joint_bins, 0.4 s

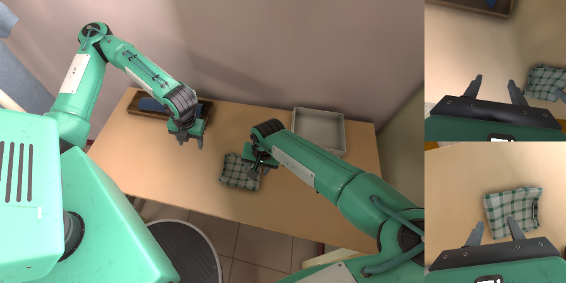R joints 115 21 -122 108 -70 61 41, 516 -52 49, -2 4 -100, -55 83 5, 54. L joints 103 45 -97 132 98 -85 120, 406 156 93, 0 0 -100, 55 -83 0, 60. Torso joints 486. Base. Camera 211 -235 751, 32 44 -84, 75 -66 -6

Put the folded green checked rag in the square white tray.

118 126 121 128 116 119 133 126 128 128 128 128 128 128 128 139 128 128 128 128
